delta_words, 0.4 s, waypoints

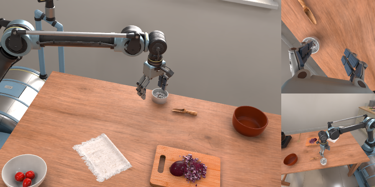R 153 1002 1272, 4 100 2, -80 5 -59, 104. Camera 1101, 6 63 78, 99 -10 0

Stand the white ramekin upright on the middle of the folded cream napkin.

R right 50 down 29 away 69 tipnear 1 tipleft 2
